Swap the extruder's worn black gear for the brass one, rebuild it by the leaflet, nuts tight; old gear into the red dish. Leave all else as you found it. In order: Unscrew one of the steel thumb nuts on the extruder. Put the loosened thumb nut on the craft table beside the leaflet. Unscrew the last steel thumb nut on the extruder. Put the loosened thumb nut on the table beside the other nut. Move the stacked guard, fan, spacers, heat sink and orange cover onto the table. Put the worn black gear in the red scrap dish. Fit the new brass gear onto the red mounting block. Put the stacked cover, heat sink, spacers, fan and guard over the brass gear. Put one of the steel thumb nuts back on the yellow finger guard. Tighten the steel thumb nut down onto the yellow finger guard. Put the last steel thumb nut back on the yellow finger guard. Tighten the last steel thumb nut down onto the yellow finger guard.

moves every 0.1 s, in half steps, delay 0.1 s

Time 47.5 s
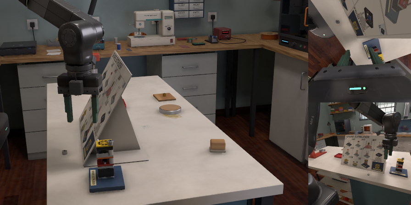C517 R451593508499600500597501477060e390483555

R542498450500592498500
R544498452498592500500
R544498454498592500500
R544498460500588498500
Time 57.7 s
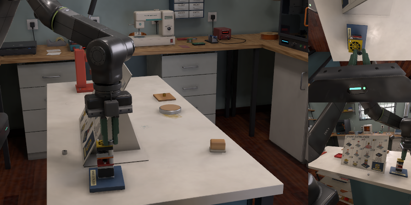C517 R470601488500600500592500540014e407500542

R498498502500382500500
R498498502500382500500
R498498502500384500500
R498498502500384500500
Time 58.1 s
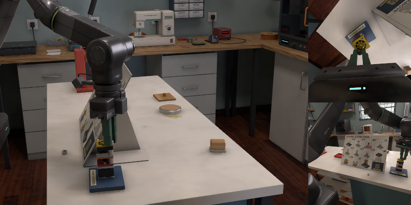C517 R470601488500600500526500597014e407500542

R498498502500382500500
R498498502500382500500
R498498502500384500500
R498498502500384500500
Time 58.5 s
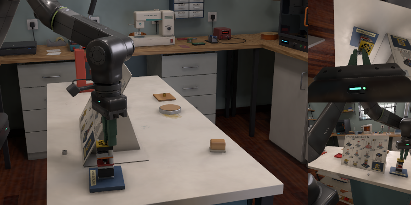C517 R470601488500600500441500581014e407500542

R498498502500382500500
R498498502500382500500
R498498502500384500500
R498498502500384500500
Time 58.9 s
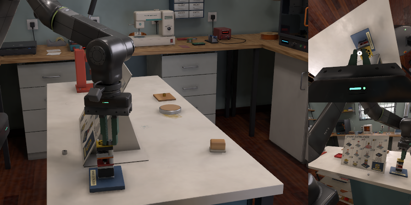C517 R470601488500600500400500505014e407500542

R498498502500382500500
R498498502500390500510
R498498502500430500507
R498498502500472500500
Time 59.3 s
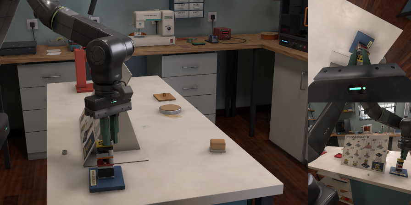C517 R470601488500600500428500430014e407500542

R498498502500492500500
R498498502500506500500
R498498502500550500500
R498498502500596500500
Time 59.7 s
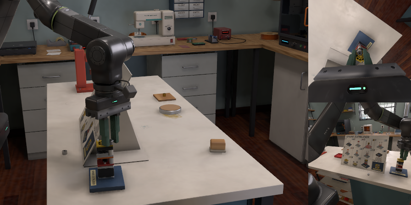C517 R470601488500600500428500431021e407500542

R498498502500614500500
R498498502500616500500
R498498502498616500500
R498498500498618500500
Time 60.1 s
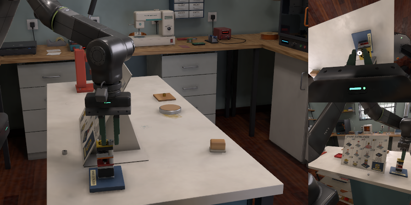C517 R470601488500600500400500509021e407500542

R498496502500618500500
R498498502500616500500
R498498502500616500500
R498498502500618500500
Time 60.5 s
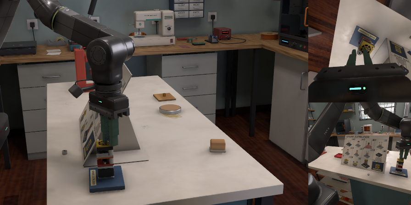C517 R470601488499600500444500583021e407500542

R498498502500618500500
R498498502500616498500
R498498500500616498500
R498498500500618500500
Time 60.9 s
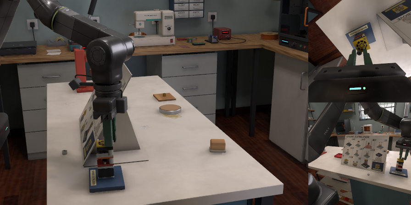C517 R470601488500600500530500595021e407500542

R498498502500618500500
R498498504500616500500
R498496502500616500500
R498498502500616500500
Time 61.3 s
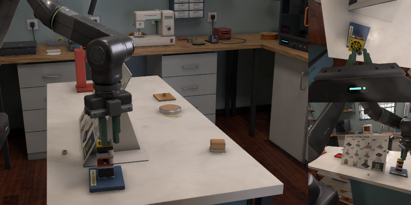C517 R470601489500600500593500537021e407500542

R498498502500618500500
R498498502500618500500
R498498500500616498500
R498498500500616498500
